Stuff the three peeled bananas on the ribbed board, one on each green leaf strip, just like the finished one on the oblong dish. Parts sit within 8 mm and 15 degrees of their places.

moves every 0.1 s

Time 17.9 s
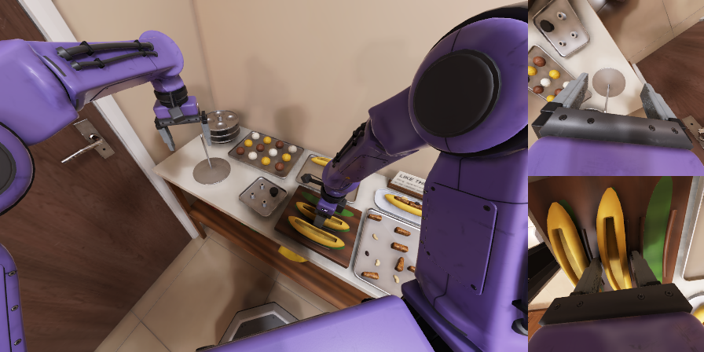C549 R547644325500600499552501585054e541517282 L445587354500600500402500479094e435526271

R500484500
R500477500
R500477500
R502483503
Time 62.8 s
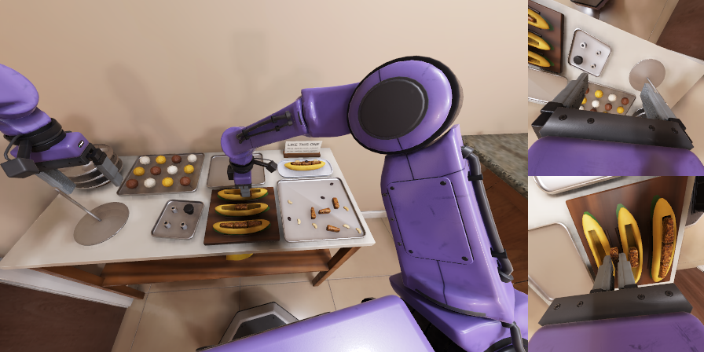C549 R480630340501600500502500400013e535529296 L396589318500600500402500479094e411512238

R453501471500510501500
R470503481
R485504491
R494504497
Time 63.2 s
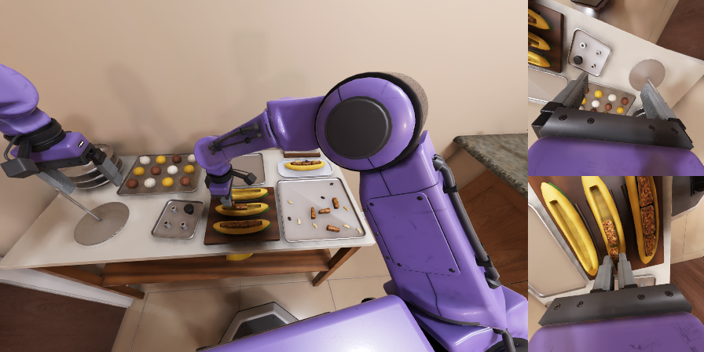C549 R468631333500600501494501400013e526530292 L396589318500600500402500479094e411512238

hold
hold
hold
hold
hold
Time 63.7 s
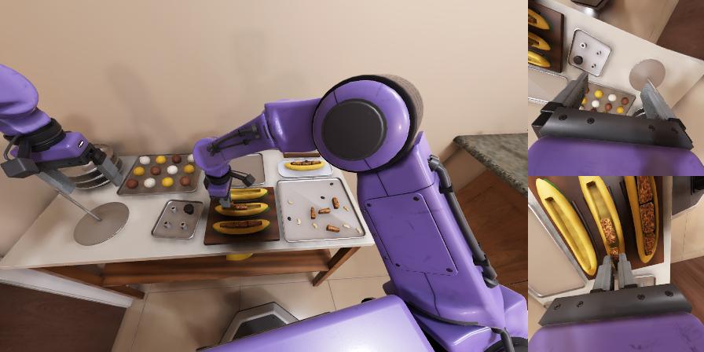C549 R467631333500600500494500400013e525531292 L396589318500600500402500479094e411512238

R501508500
R501515500499501500500
R501520500e498511510
R500519501e500512511
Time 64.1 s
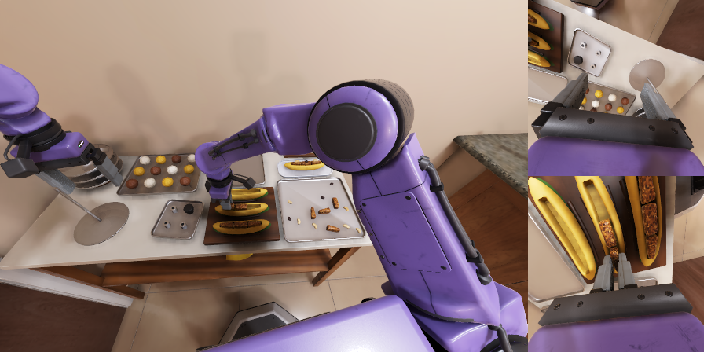C549 R467636333500600500493500400013e525532294 L396589318500600500402500479094e411512238

R500513500e503509511
R500507500500500500515e504506508
Re503503505
hold
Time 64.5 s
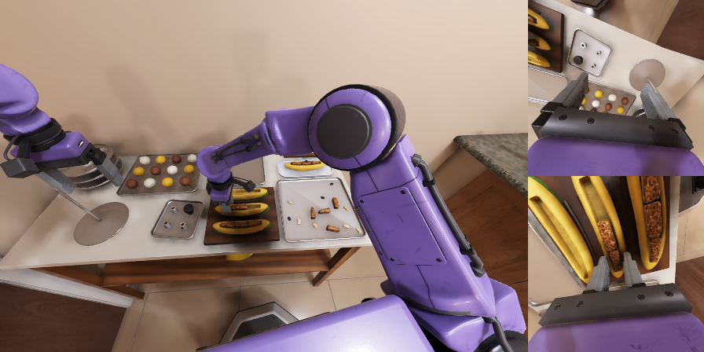C549 R467638333500600499493499400028e526535297 L396589318500600500402500479094e411512238

hold
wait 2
R501494500
R501488500
R501485500
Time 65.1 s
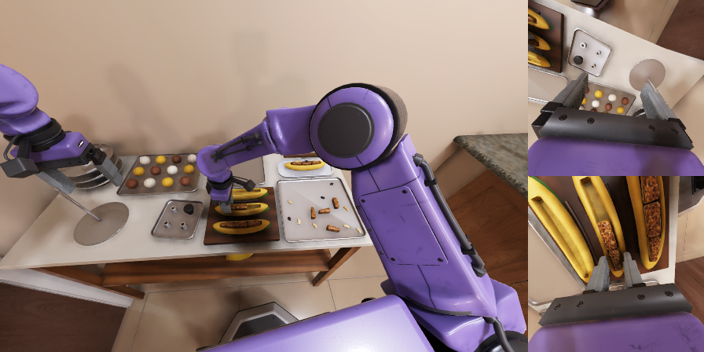C549 R467637333500600499493499400028e526534296 L396589318500600500402500479094e411512238

R503488500
R512493498500501500500
R525497495
R543499493500503500500
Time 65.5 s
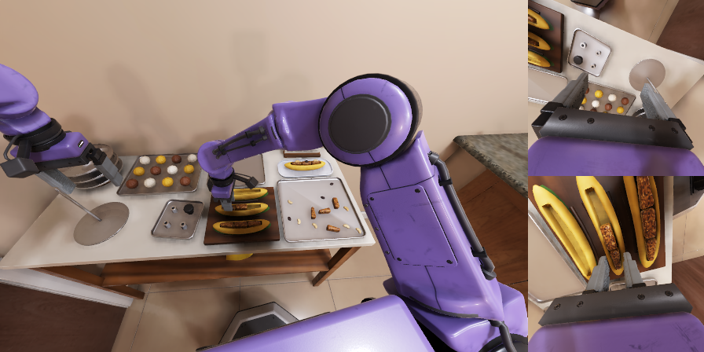C549 R470634332500600499492499400028e529532295 L396589318500600500402500479094e411512238

R560499490500504500500
R573500488500506500500
R579500486500506500500
R582500485500506500500
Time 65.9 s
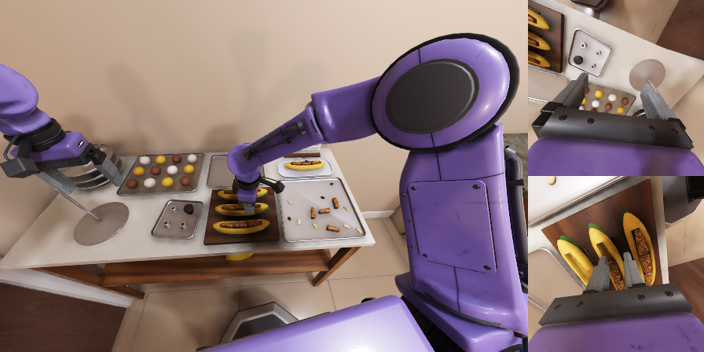C549 R490634329500600500487500401028e542523292 L396589318500600500402500479094e411512238

R583500485500506499500
R583500485500506499500
R583500485500506499500
R583500485500506499500
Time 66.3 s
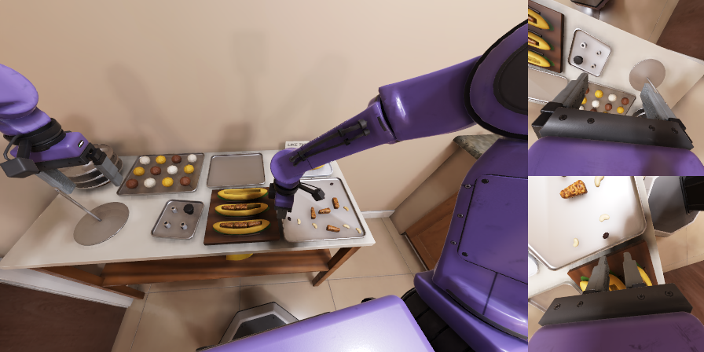C549 R516634324500600500480500402028e558517285 L396589318500600500402500479094e411512238

R583501485500506499500e553492473
R582504486500506499500
R579508486500506499500
R570516488499505499500
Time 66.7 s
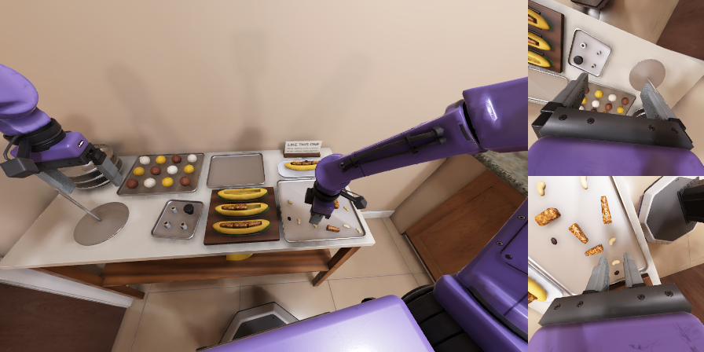C549 R542635319499600501474501403028e574515276 L396589318500600500402500479094e411512238

R557523490499505499500
R538524493
R523521497
R511513499
